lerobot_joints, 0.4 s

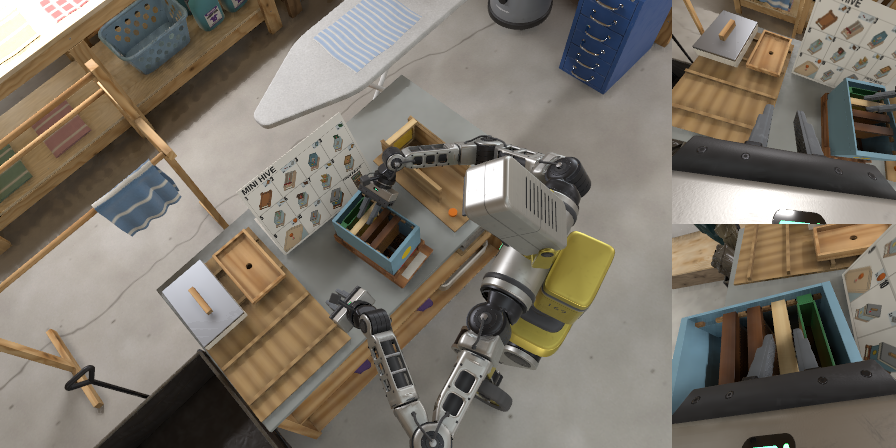R joints 55 18 -51 76 -97 66 -44, 536 37 954, 10 75 -65, 99 -13 0, 27. L joints 73 96 -67 134 -113 51 38, 436 330 1085, 76 -13 -64, -17 -99 0, 30. Torso joints 435. Base. Camera 2 574 2486, 35 -28 -89, -83 -53 -16
{"right_j1.pos": 55.1, "right_j2.pos": 17.5, "right_j3.pos": -51.1, "right_j4.pos": 76.0, "right_j5.pos": -96.9, "right_j6.pos": 66.0, "right_j7.pos": -44.0, "right_grip.pos": 24, "left_j1.pos": 72.9, "left_j2.pos": 95.7, "left_j3.pos": -66.7, "left_j4.pos": 133.9, "left_j5.pos": -113.3, "left_j6.pos": 50.8, "left_j7.pos": 38.5, "left_grip.pos": 27, "t1.pos": 435.0, "forward.pos": 0.0, "left.pos": 0.0, "turn_left.pos": 0.0}

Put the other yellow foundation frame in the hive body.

{"right_j1.pos": 56.6, "right_j2.pos": 25.4, "right_j3.pos": -48.1, "right_j4.pos": 84.5, "right_j5.pos": -94.1, "right_j6.pos": 70.2, "right_j7.pos": -38.8, "right_grip.pos": 35, "left_j1.pos": 72.9, "left_j2.pos": 95.7, "left_j3.pos": -66.7, "left_j4.pos": 133.8, "left_j5.pos": -113.2, "left_j6.pos": 50.8, "left_j7.pos": 38.5, "left_grip.pos": 27, "t1.pos": 435.0, "forward.pos": 0.0, "left.pos": 0.0, "turn_left.pos": 0.0}
